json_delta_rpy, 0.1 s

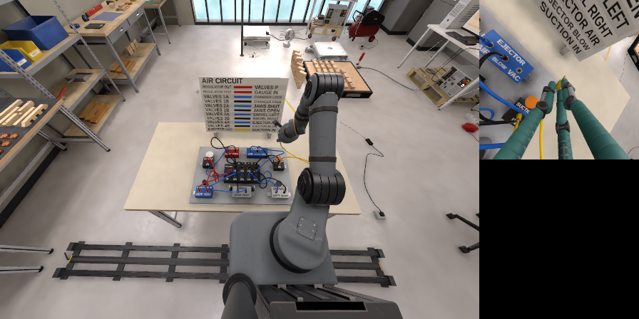R 659 -88 135, 48 0 -88, 88 -2 48, 15. Base. Head 0 57. Camera 10 168 911, 54 0 -84, 0 -100 0

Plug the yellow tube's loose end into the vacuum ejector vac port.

{"arm": {"position": {"x": -0.5, "y": 0.3, "z": -16.0}, "grip": 0.00}}
